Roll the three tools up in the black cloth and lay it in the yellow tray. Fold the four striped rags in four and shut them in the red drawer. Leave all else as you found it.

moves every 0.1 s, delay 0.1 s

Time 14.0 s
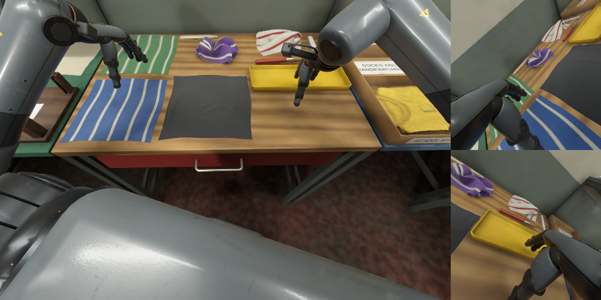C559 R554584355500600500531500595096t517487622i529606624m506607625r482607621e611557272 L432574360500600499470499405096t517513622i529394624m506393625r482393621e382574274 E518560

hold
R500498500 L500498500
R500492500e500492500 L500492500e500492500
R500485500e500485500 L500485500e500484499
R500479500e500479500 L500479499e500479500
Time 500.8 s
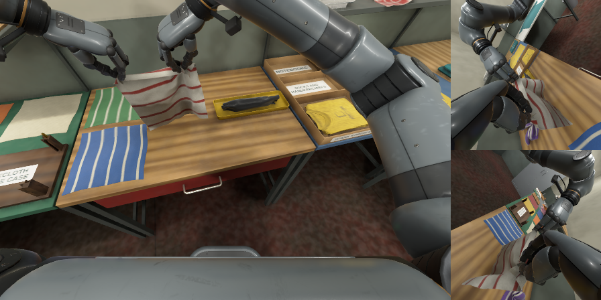C554 R471558363491594533403500475000t517541622i524558624m506557623r486543557e570544315 L430558352491594533403500474000t517455621i524442624m506449621r486457557e373536256 E500555

hold
hold
R503500494498500499500 L503500494498500499500
R507501488495500499500 L507500487495500499500
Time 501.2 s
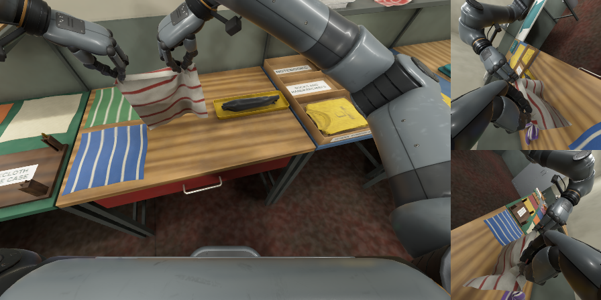C554 R471558363491594533403500475000t517541622i524558624m506557623r486543557e570544315 L430558352491594533403500474000t517455621i524442624m506449621r486457557e373536256 E500555

R512501480492500498500 L512501479492500498500
R516502474490500497500 L516501474490500497500
R517504470488500497500t500505498i500497499m500498499 L517504469488500497500
R517506469488500497500t501507498i500496499m500497499 L516505468488500497500e502486489
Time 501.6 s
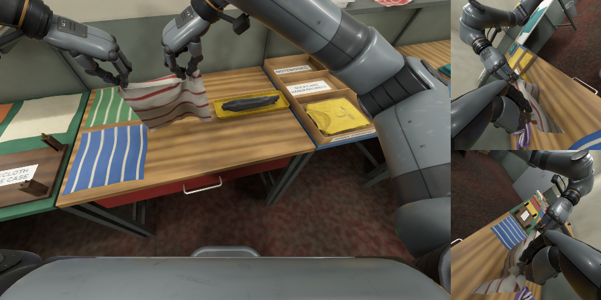C554 R476559354494597523403500475000t517541622i524558624m506557623r486543557e574545314 L435559343494597522403500474000t517455621i524442624m506449621r486457557e373534254 E500555

R516507469489499496500t501509497i500495498m500496498 L515507469489500497500e502489490
R515507471489499497500t501510496i500494498m500495498 L514508471489500497500e498505494
R513508473490500497500t501512496i499493498m500494498 L512508473490500497500e496515496
R511510475491500497500t502514494i499492497m500493497 L511509475492500498500
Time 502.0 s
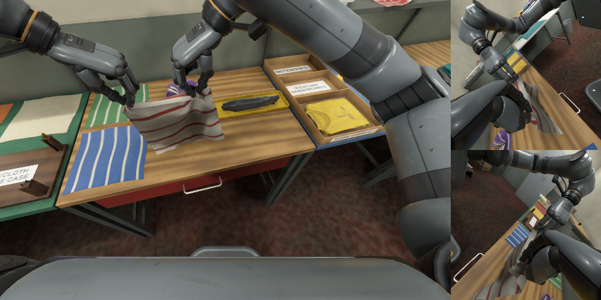C554 R483562340498600506403500474000t517541622i524558624m506556623r486543557e580547311 L442562329498600506403500474000t517455621i524442624m506449621r486457557e373531250 E500555

R510512477492500498500 L510512476493500498500
R508514481494500498500t502512496i499493498m500495498 L508515480494500498500
R504518495497500499500t501506498i500496499m500497499 L503518495
R498520509t501504499i500497499m500498499 L498520510
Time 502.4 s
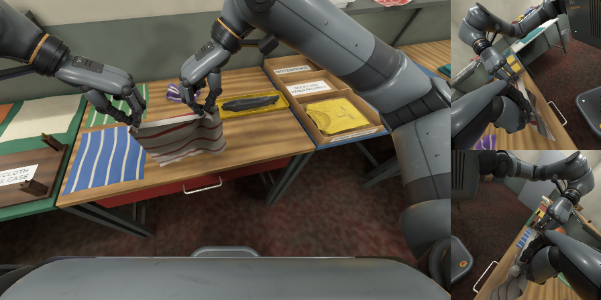C554 R487567330502600495403500474000t517542622i524558624m506556623r486543557e586551309 L446567319502600495403500474000t517455621i524442624m506449621r486457557e371539248 E500555

R495520519501500500500i500496499 L495519519501501501500e503485507
R494518523502500501500 L494517522502500501500
R494517522503500501500e493502503 L494517523503500501500
R494518522503500501500t501506498m500497499 L494518523504500501500
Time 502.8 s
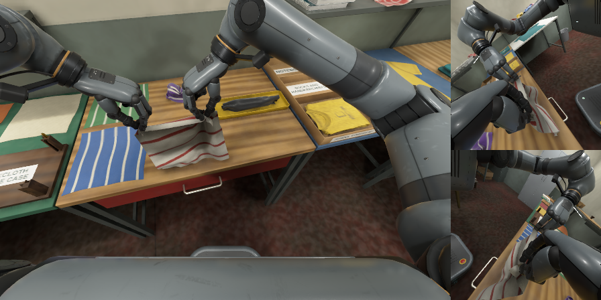C555 R486576336501600496403500474000t517541622i524557624m506556623r486543557e583554309 L445576325501600495403500474000t517455621i524442624m506449621r486457557e372536250 E500555

R493518523504500501500t501508497i500495498m500496499 L494519524504500501500
R493519524505500501500t500505499i500497499m500498500 L494519525504500501500
R493519526505500501500t501507498i500496499m500497499 L494519525505500501500
R493519526505500502500 L493519525506500501500
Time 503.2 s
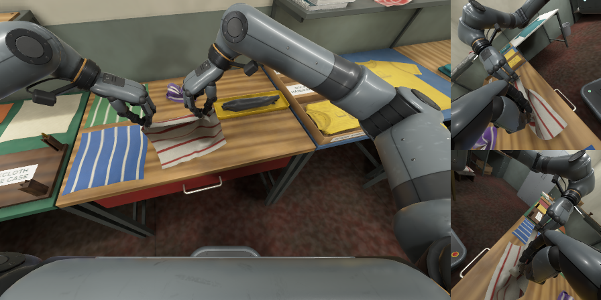C554 R483584347500600501403500474000t517541622i524557624m506555624r486543557e579556311 L442584336499600500403500474000t517455621i524442624m506449621r486457557e373545257 E500555

R493519525505500502500i500495499 L493519525506500501500
R493519525506500501500t501509497i500494498m500495498 L493519526505500501500
R493520525506500501500t501511496i499493498 L493519526505500502500
R493520525505500502500t501513495i499492497m500494497 L494520525505500502500
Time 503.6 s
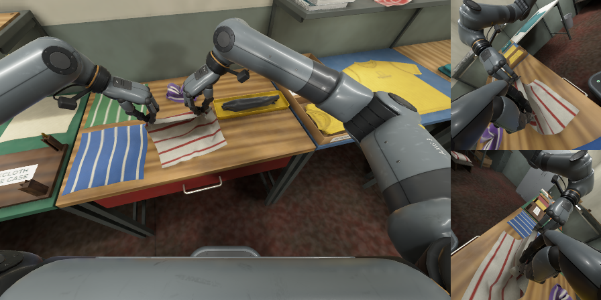C554 R480592359498600508403500474000t517541623i524557625m506555624r486543557e574559312 L439592348498600508403500475000t517455621i524442624m506449621r486457557e374553263 E500555

R493519526505501502500t502515494i499491497m500493497 L494519525506500501500
R494519525505501501500t502517493i499491496m500492496 L493519525506499501500
R494520525505500501500 L493519525505499501500
R493520525505500501500 L494519525505500501500
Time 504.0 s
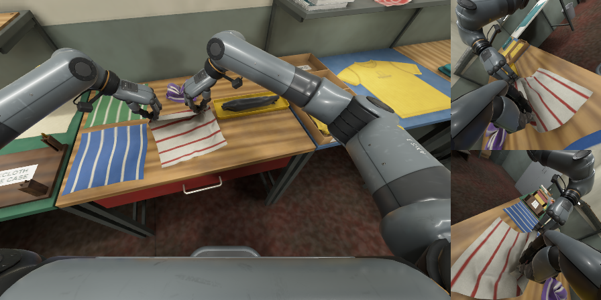C554 R477601370496599515403500475000t516541623i524556624m506554624r486543557e567562313 L436601359496599515403500474000t517455621i524442624m506449621r486457557e377560268 E500555

R493519524505500501500 L494520524505500502500
R494518523505500502500 L494519523505500502500
R494518522505500502500 L494518521504500501500
R494518521504500501500 L494518520504500501500
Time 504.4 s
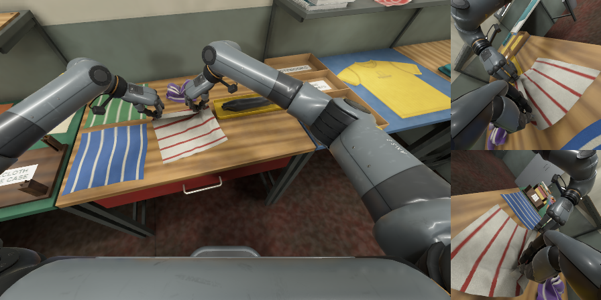C554 R474610381494597521403500474000t516542622i524556624m506554624r486543557e558564314 L433610370494597522403500474000t517455621i524442624m506449621r486457557e381566274 E500555

R494517519504500501500 L494517520504500501500
R495516517504500501500 L495516518503500501500
R496512514 L497512513503500501500
R498508509502500500500t503515494i499492497m500493497 L498508508
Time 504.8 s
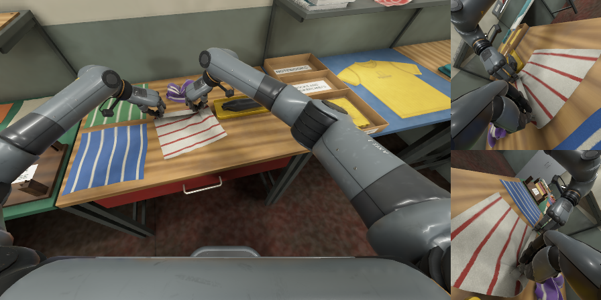C554 R472618390493596527403500474000t516542622i524556624m506554624r486543557e547564313 L430618379493596526403500475000t517455621i524442624m506449621r486457557e385571278 E500555

R499504504t502513495i499493497m500494497 L499504504
Rt502507498i500496499m500497499 L500501501
Rt501506498i500497499
hold
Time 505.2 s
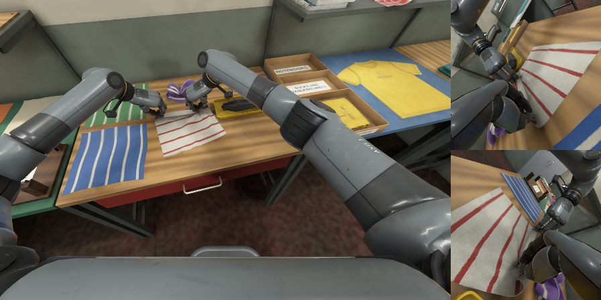C554 R471620392492596528404500474000t516541623i524556624m506554624r486543557e542563313 L430620381493596528403500475000t517455621i524442624m506449621r486457557e386572280 E500555

hold
Rt501506498m500497499 Lt502489496m500502500
Rt501502499i500498499m500499499r500498503 Lt501496499i500506498m500499501r500501503
Rt501497500i500501500m500502500r500499505 Lt501505501i500502499m500495502r500500506
Rt500495501i500502501m500503501r500497507 Lt500509502i500500501m500494502r500502509
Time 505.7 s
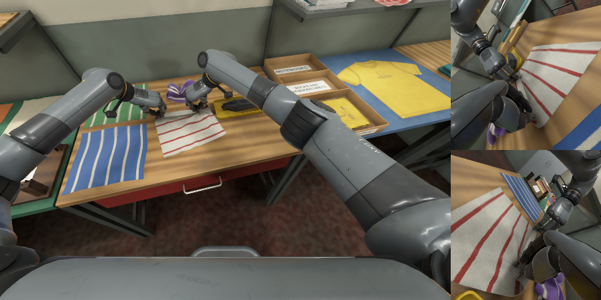C554 R471620392493596528403500474000t517541623i524556624m506555624r487542558e542563313 L430620381493596528403500475000t517455621i524442624m506448622r487458558e386572280 E500555

Rt500492501i500505501m500506501r500498507 L500499500t500513502i500496500m500492502
Rm500505500r500499505 L500499501m500494501r500501504
R500499500 Lt500505501m500496501
Lt500501500
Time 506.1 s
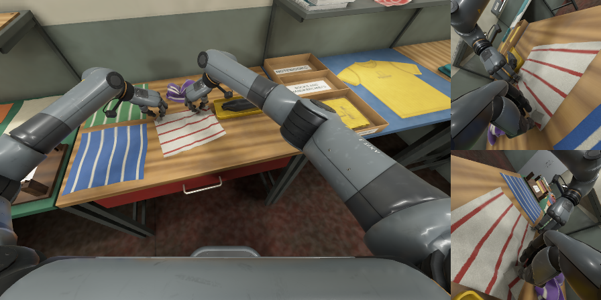C554 R471620392493596528403500474011t517533624i525561625m506560624r487540566e542563313 L430620382492596528403500475012t517468623i525439624m506439624r487460566e386572280 E500555

Rt500497500i500503499m500503500 Lt500503500i500496500m500496500
R500499501t500496500i500504499m500504500 L500499500
R500497501500501500500 L500497501t500504500i500496500m500496500
R500494501499501500500t500495500i500505500m500505500 L499494501500499500500t500505500i500496500m500496500
R501491502498501500500 L499490501499498499500i500496500m500496500
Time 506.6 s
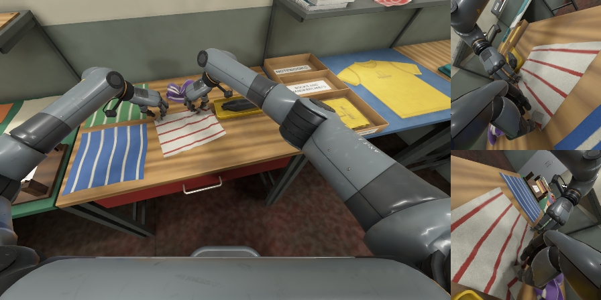C554 R471619393493596528403500474019t517529624i525564624m506564624r487540567e542563313 L430620382493596528403500475020t517471624i525435624m506435624r487460567e386572280 E500555

R501488503498502500500t500495500i500505500m500505500 L498487502498498499500t500504500i500496500m500496500
R501488502498503500500 L498488502498498499500e499492503
R501493501 L500493501
L500498500
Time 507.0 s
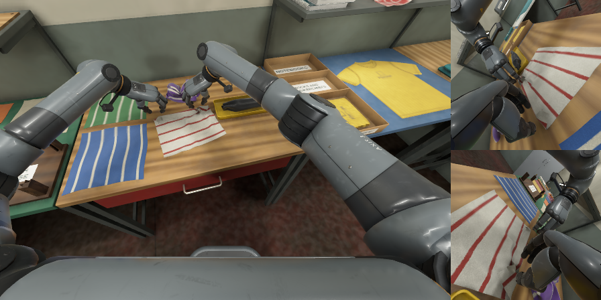C554 R471615394493596526403499477029t517524624i526570624m506570624r487540567e541560314 L429615382493596526404501472029t517476624i526430624m506430624r487460567e386569281 E500555

hold
hold
hold
R502497499499502499500 L501497498499497500500
R504494497498506498500 L502494495497493500500
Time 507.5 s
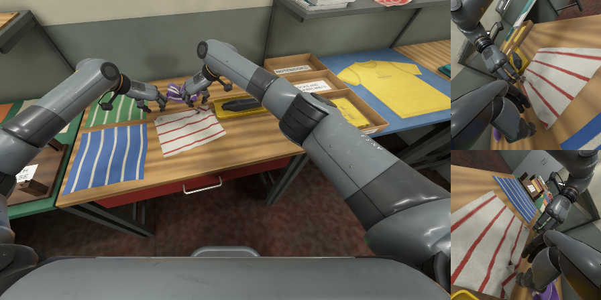C554 R471614394494597525402499478031t516523624i526570624m506571624r487540567e541560314 L429614382493597525404501471030t517476624i526430624m506430624r487460567e386569281 E500555

R506491495497510497500e521499503 L504492492496489501500
R508490493496512497500e524497503 L505490489495486501500
R509489492495514497500 L505489488494485501500
R509490491495515497500 L505490488494484500500
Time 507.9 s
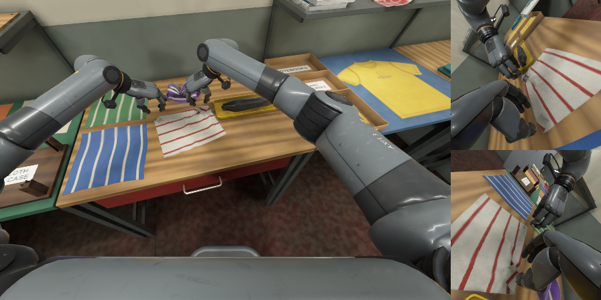C554 R474611391502598521400503494031t516523624i526570624m506571624r487540567e549560315 L430611378488598517411497454030t517476624i526430624m506430624r487460567e384567279 E500555

R508491491495515497500 L505491488494483499500
R508492491495515498500 L505492487495482499500
R509494491495515499500 L505494487496482499500
R509495492496515499500 L505495487496483498500
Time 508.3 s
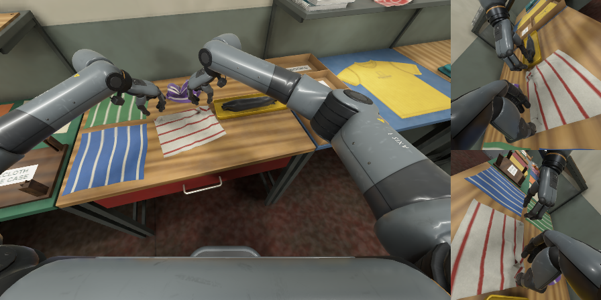C554 R478607387509599512402507517031t516523624i526570624m506571624r487540567e558559315 L433607373486599505426493433030t517476624i526430624m506430624r487460567e381564276 E500555

R508496492496514500500 L506497486497483498500
R508498491497514501500 L505499486497482498500
R508500490497514501500 L505500486498482498500
R508501491497514501500e516500497 L506500486499482498500
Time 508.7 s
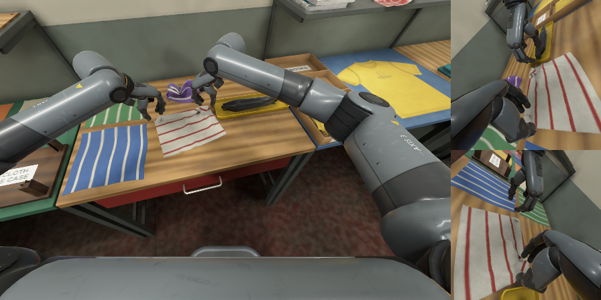C554 R483606383511599504409508540031t516523624i526570624m506571624r487540567e567560314 L435606366489599497449491414030t517476624i526430624m506430624r487460567e379563272 E500555

R508502491498514501500 L505501486499482498500
R508503491498514501500 L504503486499482497500
R508505491498514502500 L505504486500482497500
R507505491499513502500m500499500 L506505486500482498500
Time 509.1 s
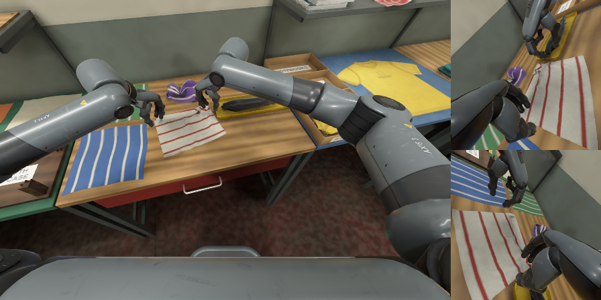C554 R486607379509600499418508556031t516523624i526570624m506571624r487540567e572560312 L437607360493600494471492405030t517476624i526430624m506430624r487460567e378564269 E500555

R508506490499513502500 L506506485500482498500e499503495
R507507490499513502500 L506508485501483498500
R507508491500513502500 L505510485501483499500
R507509491500512502500 L505510485501482499500
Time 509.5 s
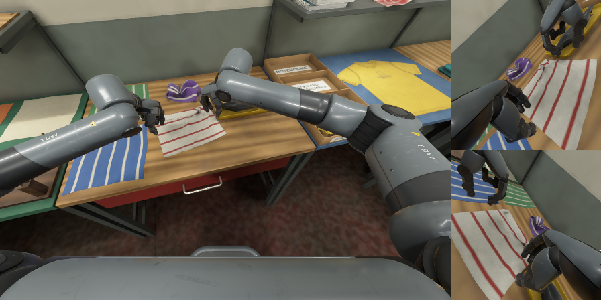C554 R489610374505600497432506573030t516523624i526570624m506570624r487540567e579565309 L440610353498600494501494400030t517476624i526430624m506430624r487460567e377567266 E500555

R507511490501512502500 L506511485502482499500
R506512490501512502500t500501500i500499500 L507512485503483499500i500501500m500501500
R506513490501512502500t501504499i500500501m500499500 L506513486503483500500
R506513491502511502500t500501500m500500501 L505513487502484501500t500499500
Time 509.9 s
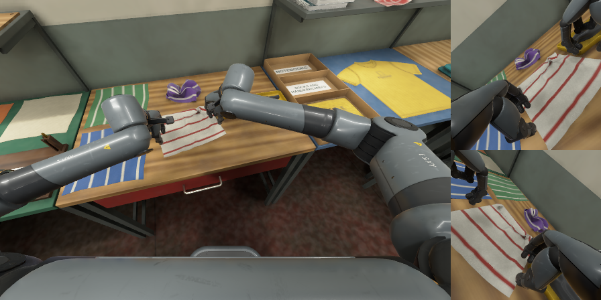C554 R491614371502600498445503584030t517524624i526570624m506570624r487540567e582569306 L442615347501600498524497403030t517477624i526430624m506430624r487460567e379572265 E500555

R504510493502508501500i500499500 L504510489502488501500
R502507495501505501500 L503507493502492500500
R501504498 L502503496501496500500
Rm500500499
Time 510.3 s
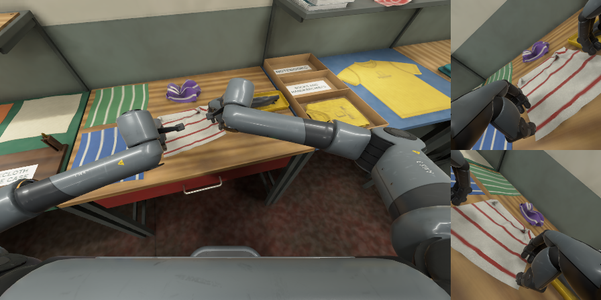C554 R493619368500600500454500589029t517524624i526569625m506570625r487540567e585573303 L444618343500600501540501408029t517476624i526431624m506431624r487460567e381578265 E500555

R500500500
hold
L500501500
R500504500502500500500 L501505500
R501508499503500501500e503503497 L502510500501500501500
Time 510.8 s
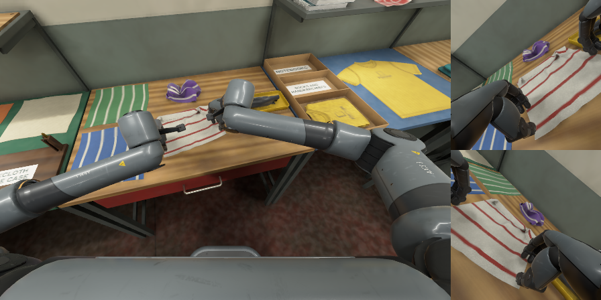C554 R493619368500600501454499589029t517524624i526569625m506570624r487540567e585574303 L444619343500600501540501409029t517476624i526431624m506431624r487460567e382579265 E500555

R502511499502500501500e504504496 L502512500502500501500
R502511500502500501500e502505496 L501512499502500501500
R501510500 L500510499
R500508499 L500508500
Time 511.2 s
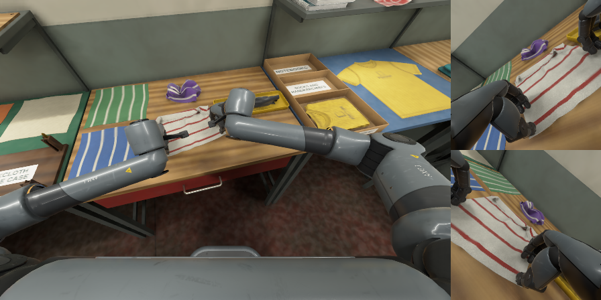C554 R493624368498600504454496589029t517524624i526569625m506570624r487540567e586576301 L444624343498600503540503409029t517476624i526431624m506431624r487460567e382580264 E500555

R500507500 L500506501
R500505500 L500505500
R500504500
Lt500501500
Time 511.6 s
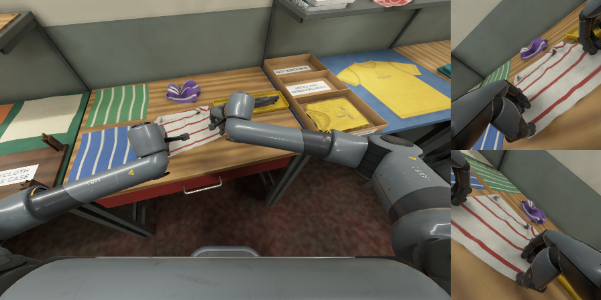C554 R493626368498600504454495589028t516524623i526569625m506570624r487540567e585577301 L444626343499600503540504409028t517475623i526431624m506431624r487460567e382581264 E500555

hold
hold
R500503500501500501500t501502500 L500504500501500500500t501498500m500501500
Rt501507499i500497500m500498500r500500499 L500504500501500501500t501491498i500504499m500505498r500500498
R501504500501500501500t501503500m500496500r500500501 L499504500501500501500t502484496i499507498m500508497r500500497
